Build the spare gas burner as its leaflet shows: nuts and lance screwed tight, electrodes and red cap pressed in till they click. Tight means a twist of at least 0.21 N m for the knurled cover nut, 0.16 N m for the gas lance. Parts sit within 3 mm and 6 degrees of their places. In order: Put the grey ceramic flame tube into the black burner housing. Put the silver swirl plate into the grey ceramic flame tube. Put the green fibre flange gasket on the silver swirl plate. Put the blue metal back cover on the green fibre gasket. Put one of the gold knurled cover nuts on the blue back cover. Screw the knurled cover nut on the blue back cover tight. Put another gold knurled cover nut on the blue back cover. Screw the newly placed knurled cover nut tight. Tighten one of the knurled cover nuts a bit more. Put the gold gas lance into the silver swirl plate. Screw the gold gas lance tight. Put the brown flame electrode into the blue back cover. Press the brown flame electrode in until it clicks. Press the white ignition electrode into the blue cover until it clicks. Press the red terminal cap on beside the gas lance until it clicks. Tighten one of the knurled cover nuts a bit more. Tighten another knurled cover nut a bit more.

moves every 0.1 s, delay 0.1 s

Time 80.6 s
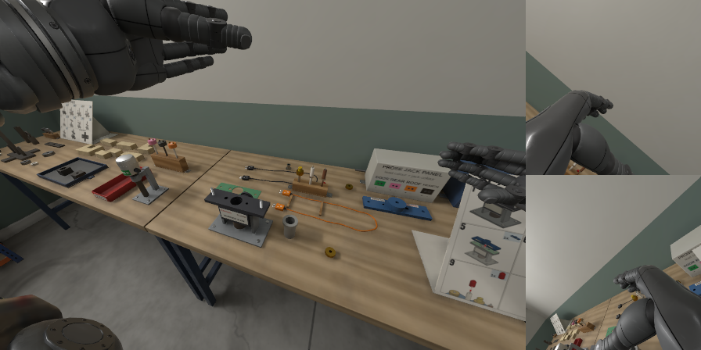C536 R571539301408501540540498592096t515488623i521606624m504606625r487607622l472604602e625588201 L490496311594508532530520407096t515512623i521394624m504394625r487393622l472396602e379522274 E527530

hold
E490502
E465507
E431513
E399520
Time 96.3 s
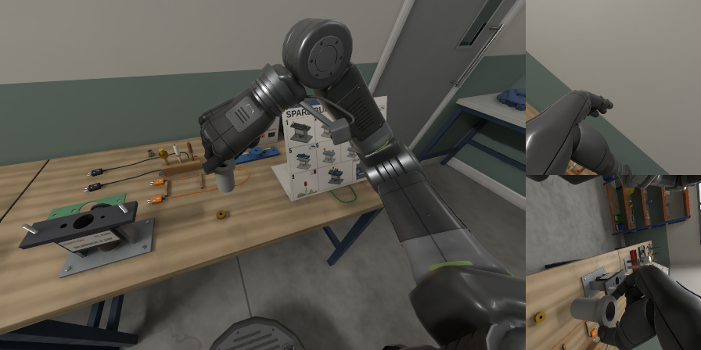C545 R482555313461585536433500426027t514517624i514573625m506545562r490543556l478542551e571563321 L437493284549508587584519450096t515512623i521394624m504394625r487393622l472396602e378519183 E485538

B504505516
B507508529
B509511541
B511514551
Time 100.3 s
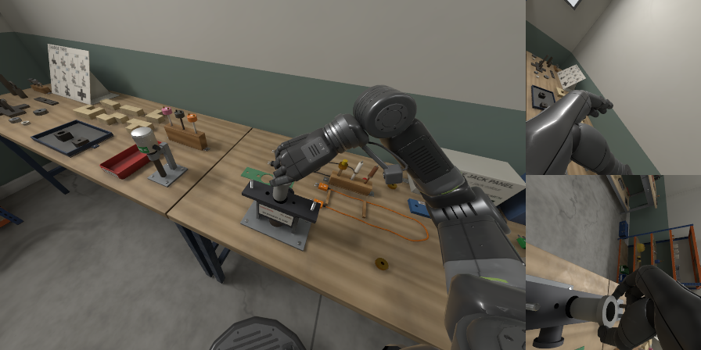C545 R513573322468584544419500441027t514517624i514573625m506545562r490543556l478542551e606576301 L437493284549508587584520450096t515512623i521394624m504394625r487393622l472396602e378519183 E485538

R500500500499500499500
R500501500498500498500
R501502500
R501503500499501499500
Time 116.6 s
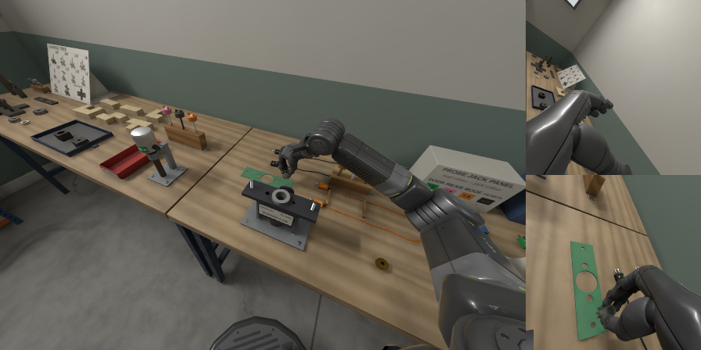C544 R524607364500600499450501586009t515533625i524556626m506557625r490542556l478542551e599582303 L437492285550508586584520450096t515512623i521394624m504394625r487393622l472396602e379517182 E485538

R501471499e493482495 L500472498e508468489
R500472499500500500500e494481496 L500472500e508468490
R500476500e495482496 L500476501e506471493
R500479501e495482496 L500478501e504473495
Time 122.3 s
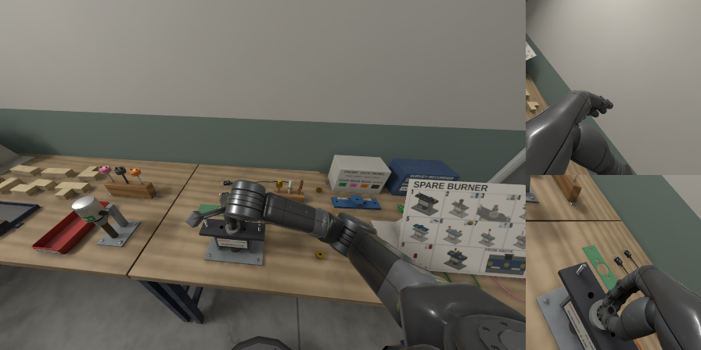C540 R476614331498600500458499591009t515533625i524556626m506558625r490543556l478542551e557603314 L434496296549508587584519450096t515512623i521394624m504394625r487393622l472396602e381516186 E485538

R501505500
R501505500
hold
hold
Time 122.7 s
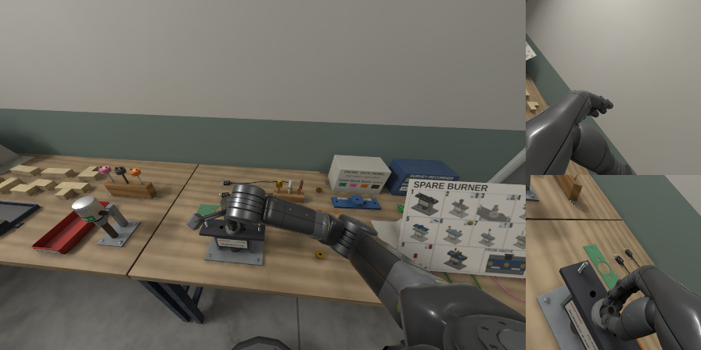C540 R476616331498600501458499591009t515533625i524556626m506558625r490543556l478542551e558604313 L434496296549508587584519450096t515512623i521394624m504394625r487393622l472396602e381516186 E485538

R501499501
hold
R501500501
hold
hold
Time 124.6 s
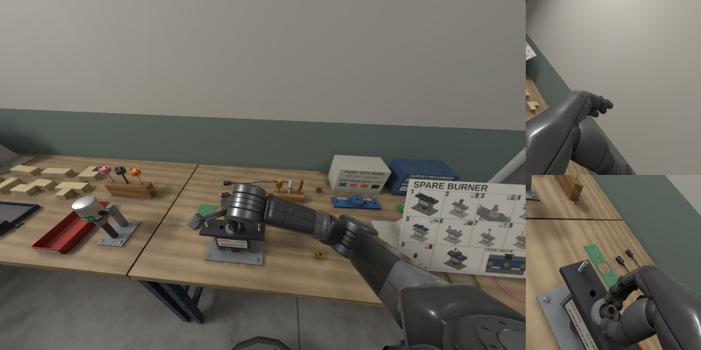C540 R476616331498600501457499590021t515528624i523564626m506564625r490540563l478540557e558604313 L434496296549508587584519450096t515512623i521394624m504394625r487393622l472396602e381516186 E485538

Rr500500502
R501495501r500500502l500500501
R501487501
R499480505502502502500t500494500i500506500m500506500
R497477514506505505500t500489500i500512500m500512500l501499501
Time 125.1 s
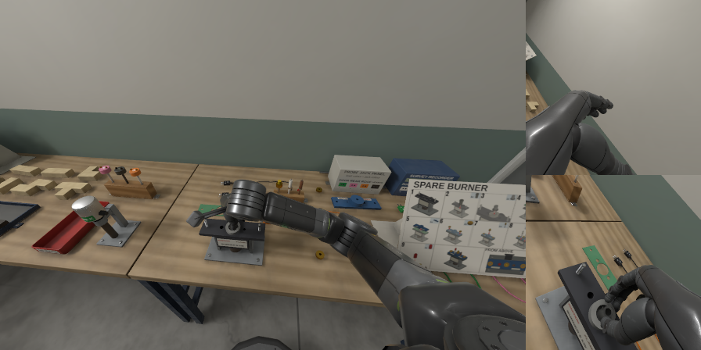C540 R476613332498600501458498591020t515529624i524564626m506564625r490540566l478540559e558603314 L434496296549508587584519450096t515512623i521394624m504394625r487393622l472396602e381516186 E485538

R494483522509508508500t500484500i500516500m500516500
R493495527510510510500t500483500i500517500m500517500
R491507532510511511500
R489514538509513510500
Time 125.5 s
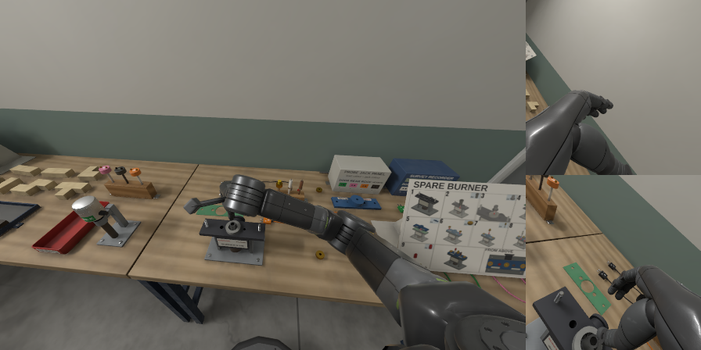C540 R472609343486598516472480594060t515510624i524585626m506584626r490540566l479539559e557603314 L434496296549508587584519450096t515512623i521394624m504394625r487393622l472396602e381516186 E485538

R486517542504515507500e487504497
R485517544497515502500e475496503
R485516544491514497500e466489507
R487517539488512494500e462484507
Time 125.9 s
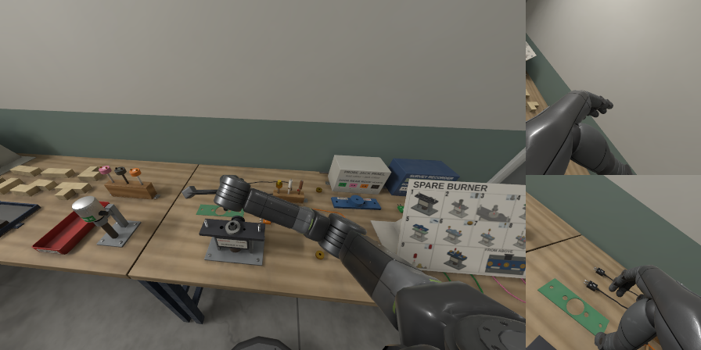C540 R466616361486598517493482598064t515508624i524586626m506586625r490540566l479539559e547602314 L434496296549508587585519450096t515512623i521394624m504394625r487393622l472396602e381516186 E485538

R489522532488510493500
R491533526489509492500
R494542520491507494500
R496545513495504496500
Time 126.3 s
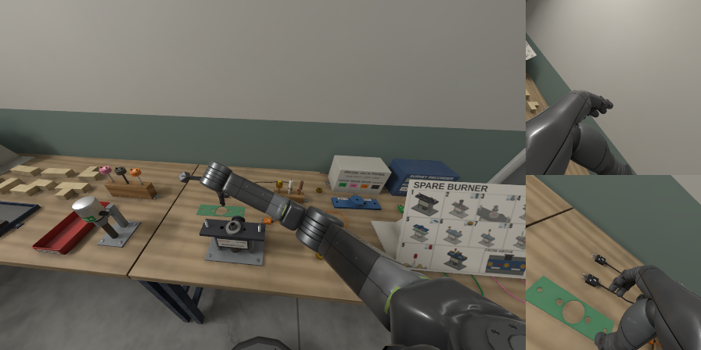C540 R462630372498600502505498600064t515508624i524586626m506586625r490540566l479539559e534598314 L434496296549508587585519450096t515512623i521394624m504394625r487393622l472396602e381516186 E485538

R499540506498502498500
R500530502
R501518500
R500507499
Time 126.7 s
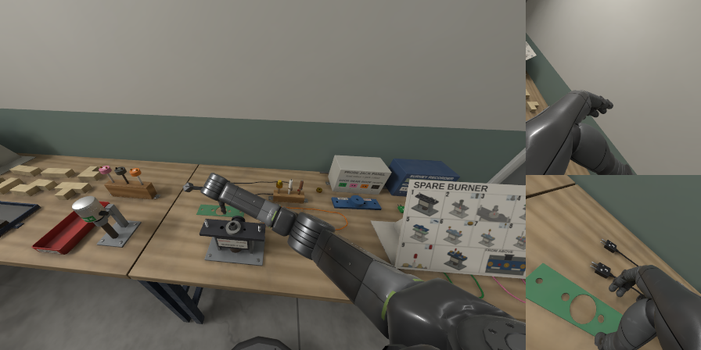C540 R462642374500600500507500600064t515508624i524586626m506586625r490540566l479539559e531600312 L434496296549508587584519450096t515512623i521394624m504394625r487393622l472396602e381515186 E485538

hold
R501499500
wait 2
R501500500
R501501500
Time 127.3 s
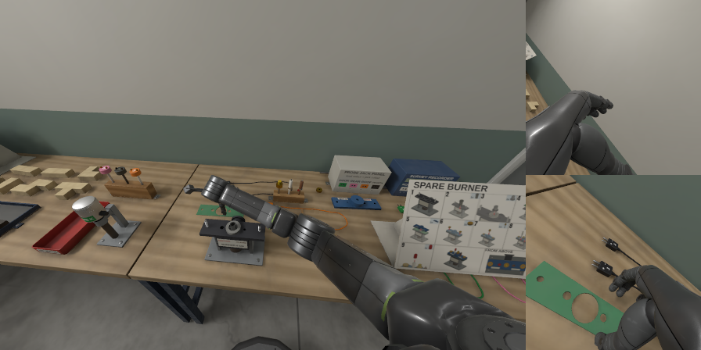C540 R462643374500600500507500600064t515508624i524586626m506586625r490540566l479539559e531601312 L434496296549508587584519450096t515512623i521394624m504394625r487393622l472396602e381516186 E485538

R501503500
R501504500
R501505499499501500500
R501505499
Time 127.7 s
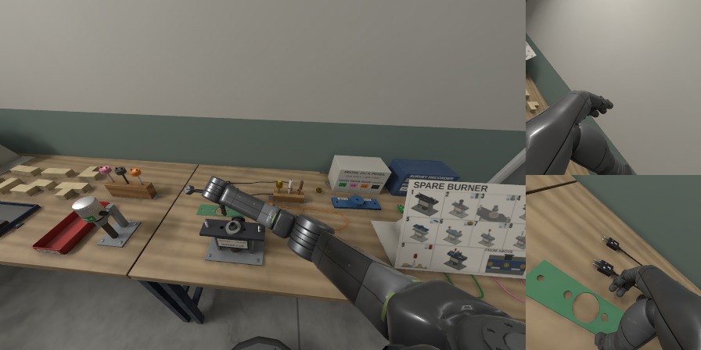C540 R462645374500600500507500600064t515508624i524586626m506586625r490540566l479539559e531602311 L434496296549508587584519450096t515512623i521394624m504394625r487393622l472396602e381516186 E485538

R501505500
R501504500
R501504500
R501504500
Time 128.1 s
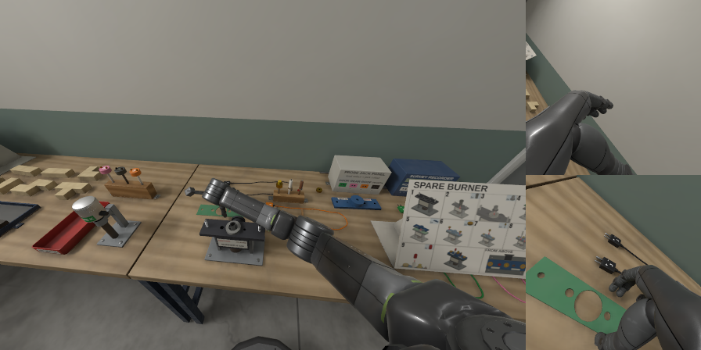C540 R462647373500600499508501600064t515508624i524586626m506586625r490540566l479539559e530602311 L434496296549508587584519450096t515512623i521394624m504394625r487393622l472396602e381516186 E485538

R501504500
R501503500
R501503500
R501504500
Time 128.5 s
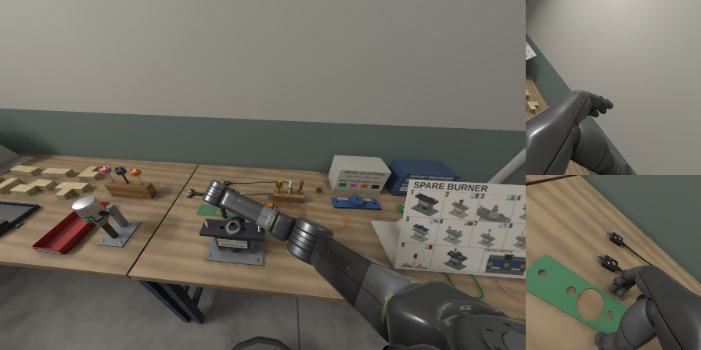C540 R462649373500600499508501600064t515508624i524586626m506586625r490540566l479539559e530603310 L434496296549508587584519450096t515512623i521394624m504394625r487393622l472396602e381516186 E485538

R501504500
R501504500
R501499500
hold
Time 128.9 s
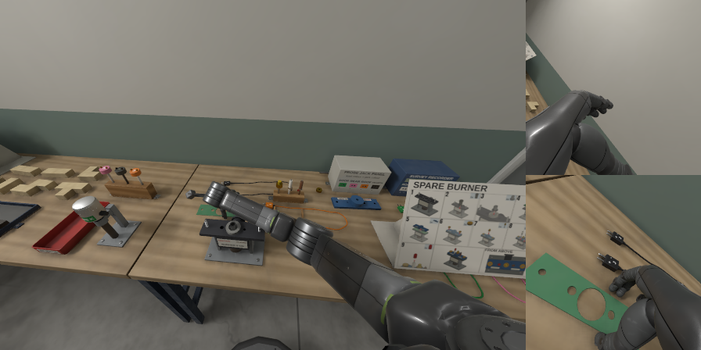C539 R462650374500600500508500600064t515508624i524586626m506586625r490540566l479539559e530603310 L434496296549508587584519450096t515512623i521394624m504394625r487393622l472396602e381516186 E485538

hold
hold
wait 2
Rt500507500i500496500m500495500
hold
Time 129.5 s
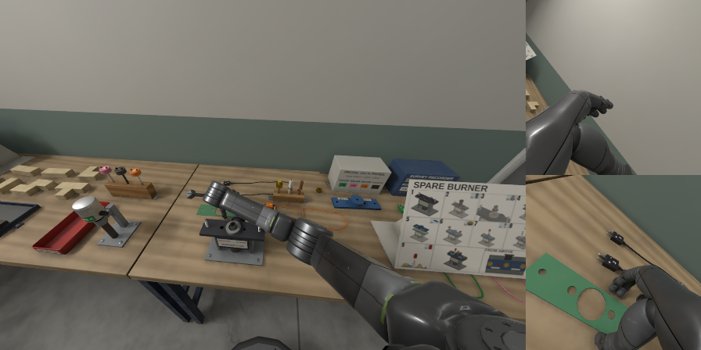C540 R462650374500600500508500600064t515508624i524586626m506586625r490540566l479539559e530603310 L434496296549508587584519450096t515512623i521394624m504394625r487393622l472396602e381516186 E485538

Ri500496500m500495500
Rt500504500i500495500m500495500
Rt500504500i500495500m500495500
Ri500495500m500495500
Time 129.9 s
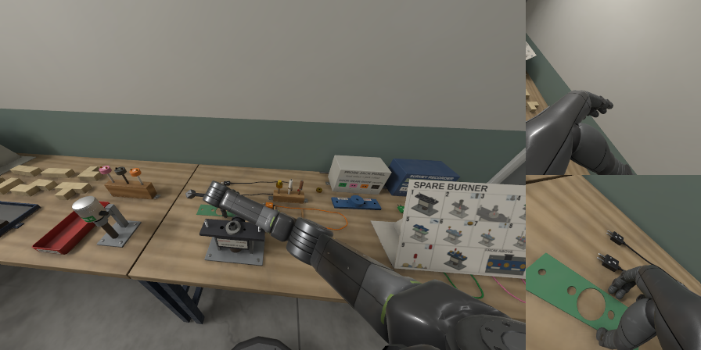C540 R462650374500600499508501600052t515514624i524582626m506581625r490540566l479539559e530603310 L434496296549508587584519450096t515512623i521394624m504394625r487393622l472396602e381516186 E485538

Rt500504500i500495500m500499500
Rt500504500i500500499
R501501499t500504500i500501500m500501500
Rt500504500
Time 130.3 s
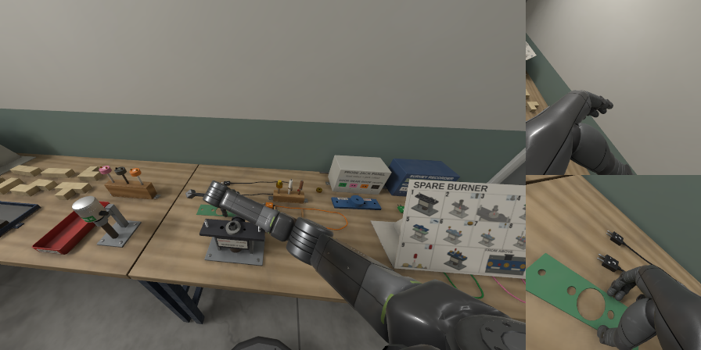C540 R462649374500600500508501600046t515517624i524577626m506579625r490540566l479539559e530603310 L434496296549508587584519450096t515512623i521394624m504394625r487393622l472396602e381516186 E485538

R501501500t500504500
R501501501500500499500t500504500
Rt500504500
Rt500504500
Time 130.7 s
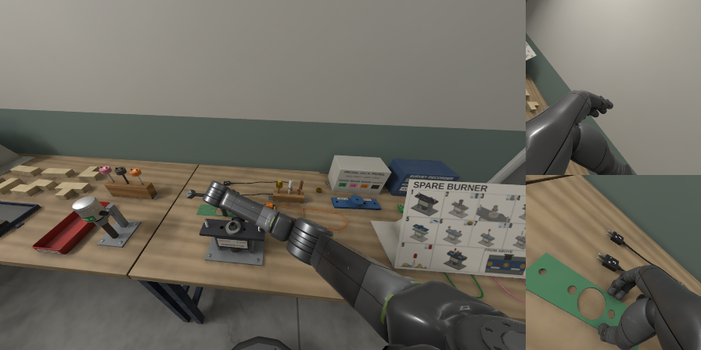C539 R462649374500600499508501600044t515520624i524579626m506580626r490540566l479539559e530603310 L434496296549508587584519450096t515512623i521394624m504394625r487393622l472396602e381516186 E485538

Rt501501500i500499500m500499500
Rt501510498i500495499m500495499r500500499l500500499
Rt502518496i499491499m500491498r500500497l500500497
Rt502522494i499489498m500489497l501500497
Rr500500497
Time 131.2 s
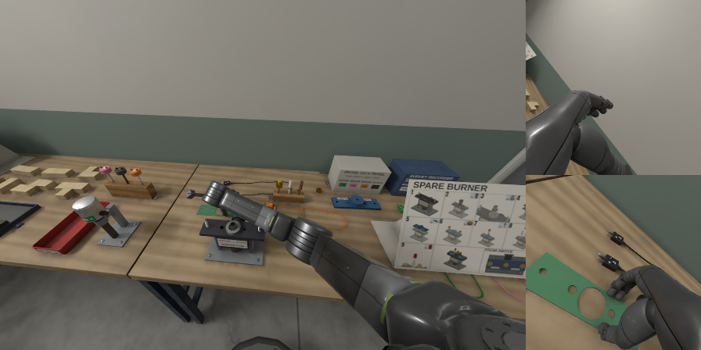C539 R462649374500600500508500600041t515521624i524576625m506578625r490540563l479539557e529603310 L434496296549508587584519450096t515512623i521394624m504394625r487393622l472396602e381516186 E485538

R501501500r500500497l501501498
Rl500500498
Rr500500497l500500498
Rr500500497l500500498
hold
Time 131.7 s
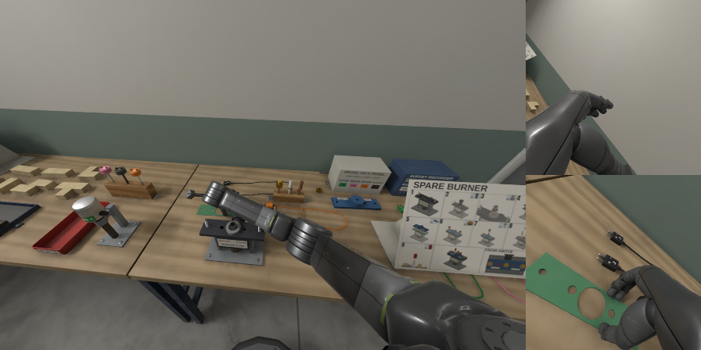C539 R462649374500600500508500600041t514521624i524576625m506579625r490540561l479539555e529603310 L434496296549508587584519450096t515512623i521394624m504394625r487393622l472396602e381516186 E485538

Rr500501497l500501498
R501497500
R501490500
R502478500r499501499l500501499
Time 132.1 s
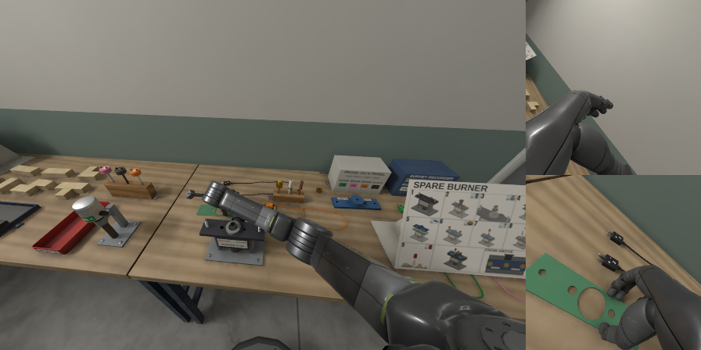C540 R462649373501600500508500600041t514521624i524576625m507579625r490541557l479540552e530603310 L434496296549508587584519450096t515512623i521394624m504394625r487393622l472396602e381516186 E485538

R503463497
R505453492
R508449484r500502499l500501499
R512451478e513493508
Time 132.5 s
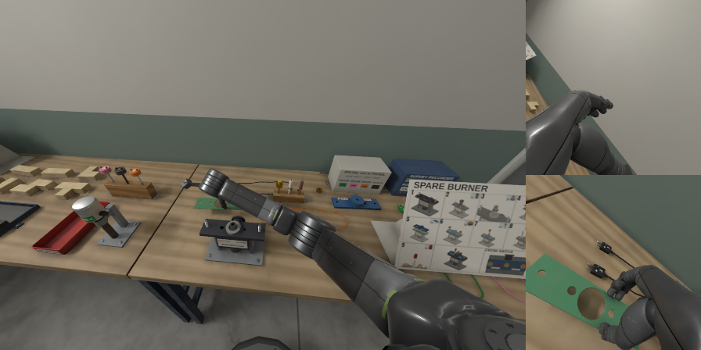C540 R463633371500600500508500600041t514521624i524576625m507579625r490541556l478541551e531600312 L434496296549508587584519450096t515512623i521394624m504394625r487393622l472396602e381516186 E485538

R516457471e516496507
R519462464500501500500e520493509
R522469460e525487512
R523471457e527479515
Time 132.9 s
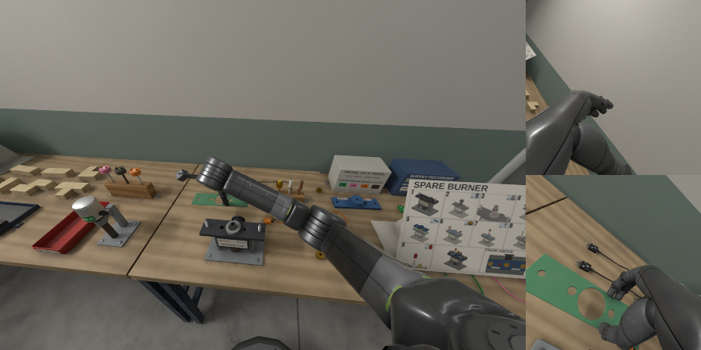C540 R470616358500600501508499600041t514521624i524576625m507579625r490543556l478542551e538598316 L434496296549508587584519450096t515512623i521394624m504394625r487393622l472396602e381516186 E485538

R523475455499500500500e530463521
R523480455e531447524
R524488457e529444520
R521497463498501499500e520457512
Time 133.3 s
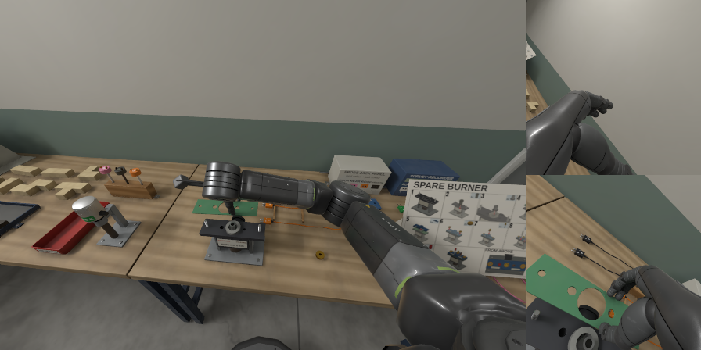C540 R479606340500600501508499600041t514521624i524576625m507579625r490543556l478542551e551584324 L434496296549508587584519450096t515512623i521394624m504394625r487393622l472396602e381516186 E485538

R514507477e511475505
R506512490e505489502
R502508498e503495501
hold
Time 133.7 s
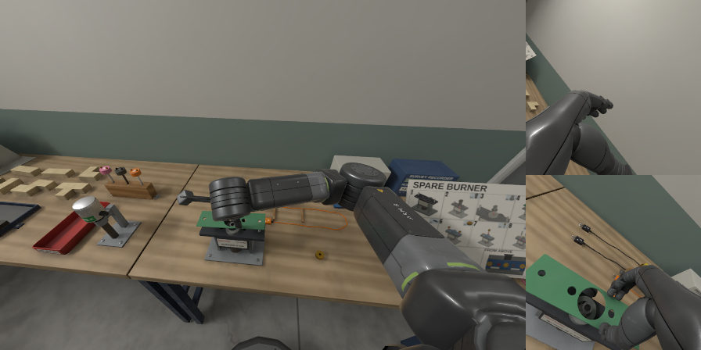C539 R483609331500600500509500600041t514521624i524576625m507579625r490543556l478542551e557571327 L433496296549508587584519450096t515512623i521394624m504394625r487393622l472396602e381516186 E485538

hold
hold
R501500500
R501502499500502501500e500496501
R501503499500503501500e499495501
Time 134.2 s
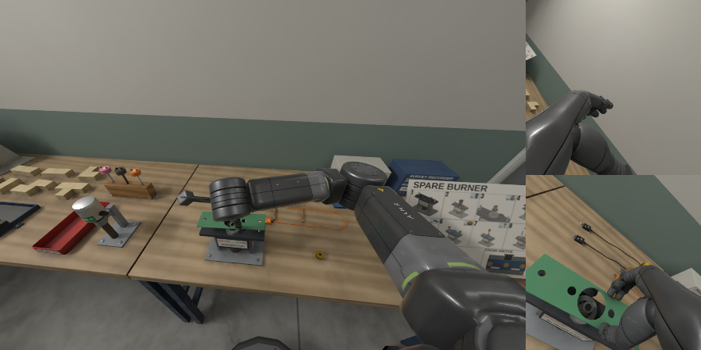C539 R483609331500600500509500600041t514521624i524576625m507579625r490543556l478542551e557571327 L434496296549508587584519450096t515512623i521394624m504394625r487393622l472396602e381516186 E485538

R501503499e498494501
R501503499500502500500e498494501
R501504499e499494501
R501505499e500494501
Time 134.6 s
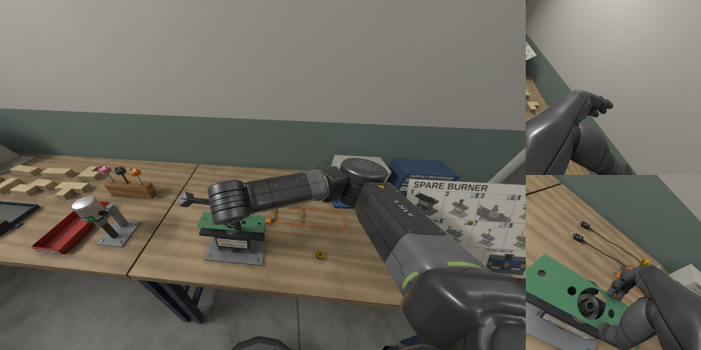C540 R483611331500600500513500599041t514521624i524576625m507579625r490543556l478542551e556568328 L434496296549508587584519450096t515512623i521394624m504394625r487393622l472396602e381516186 E485538

R502505500e502494501
R502505500e502494501
R502504500e502493501
R501505500e501494501
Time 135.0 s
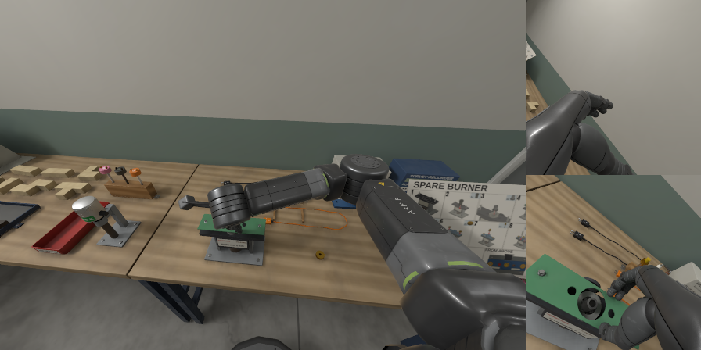C540 R484613330500600500513500599041t514521624i524576625m507579625r490543556l478542551e556566328 L434496296549508587584519450096t515512623i521394624m504394625r487393622l472396602e381516186 E485538

R501505501e501493501
R501506501e501494501
R501505500e501494501
R501505500e500494501
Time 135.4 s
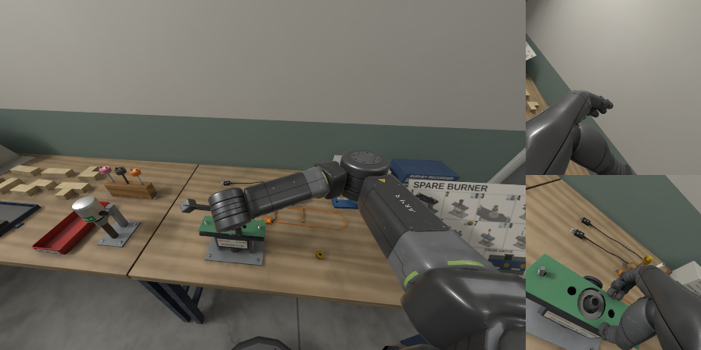C540 R484616331500600500513500599041t514521624i524576625m507579625r490543556l478542551e556563328 L434496296549508587584519450096t515512623i521394624m504394625r487393622l472396602e381516186 E485538

R501505500e500494501
R501506500e498497500
R502507500e499499500
R502508500
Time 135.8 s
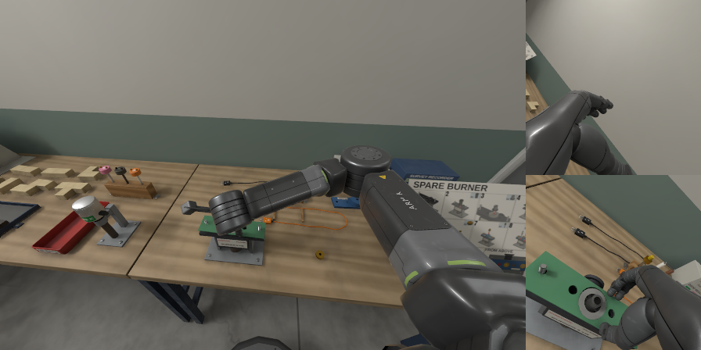C539 R483617331499600500513500599041t514522624i524576625m507579625r490543556l478542551e556561329 L434496296549508587584519450096t515512623i521394624m504394625r487393622l472396602e381516186 E485538

R502510500499500500500
R502512500
R502513500
R502512500
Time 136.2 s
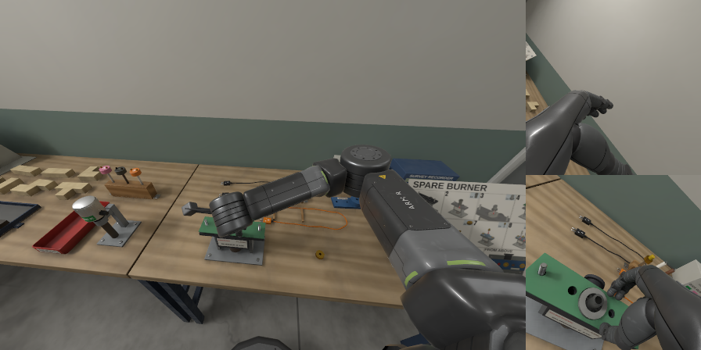C539 R483618331499600501513499599041t513521624i524576625m507579625r490543556l478542551e556561329 L434496296549508587584519450096t515512623i521394624m504394625r487393622l472396602e381516187 E485538

R501500502500500500500
R501500501499500500500
hold
hold
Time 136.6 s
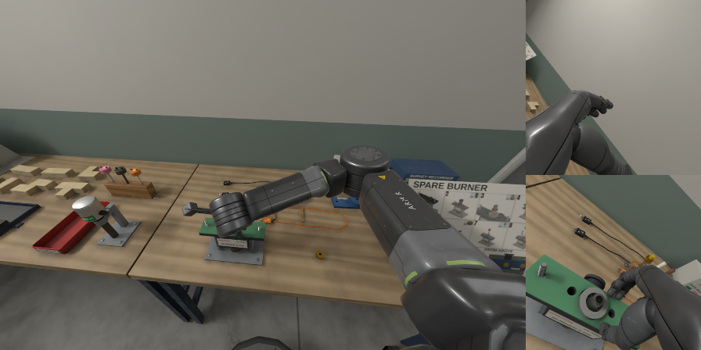C540 R483618331499600500513500599041t514521624i524576625m507579625r490543556l478542551e556561328 L434496296549508587584519450096t515512623i521394624m504394625r487393622l472396602e381516186 E485538

hold
hold
R502500500499499499500
Rt503517496i499493499m499491498r500500501l501499501
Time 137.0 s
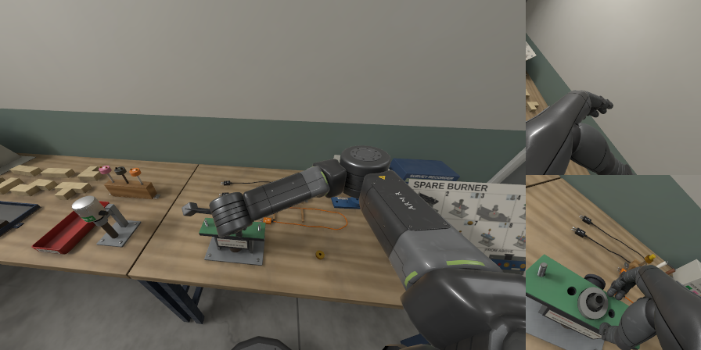C540 R483618331499600500513500599041t514521624i524576625m507579625r490543556l478542551e556561328 L434496296549508587584519450096t515512623i521394624m504394625r487393622l472396602e381516186 E485538

Rt502504499i499500500m499498499r500499502l501498503
Rt501491500i500507500m499504500r500498505l501497506
Rt501488500i500508500m500505500r500498508l500498505
Rt501486501i501509501m500506501
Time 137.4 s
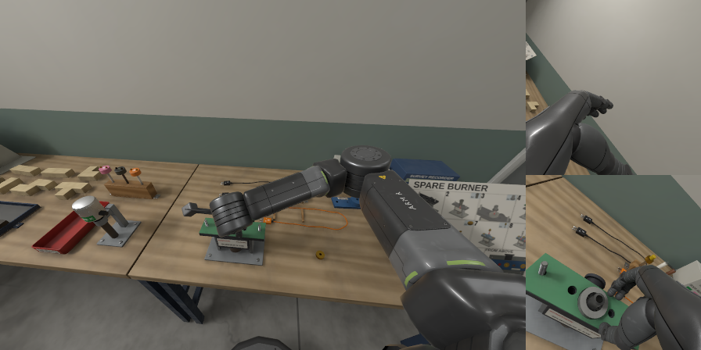C540 R484618331500600500512500599042t515521624i523577625m506579625r490542558l479540553e556561328 L434496296549508587584519450096t515512623i521394624m504394625r487393622l472396602e381516186 E485538

Rt500492500m500503500r500499505l500500502
R500500500t500498500i500501500m500501500r500500502
R500495500r500500502l501500502
R501487500r500500501
